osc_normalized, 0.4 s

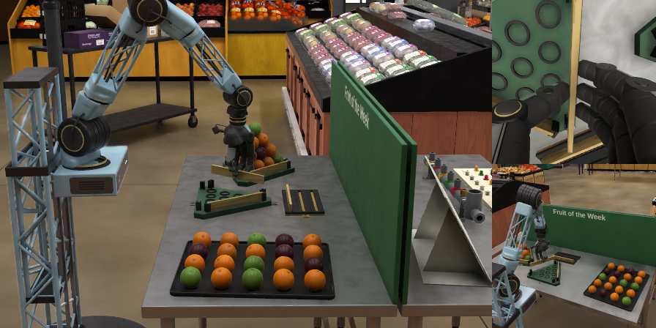R 581 102 108, -1 8 -100, 55 83 6, 3, tips 0 -15 175, 30 11 178, 0 11 178, -30 11 178. Base. Camera 487 -2325 845, 5 96 -28, 100 -5 -1

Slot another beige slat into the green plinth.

[-0.030, 0.008, -0.034, -0.006, 0.003, 0.015, 1.00, 0.000, 0.000, 0.000, 0.000, 0.000, 0.000, 0.000, 0.000, 0.000, 0.000, 0.000, 0.000, 0.000, 0.000, 0.000]
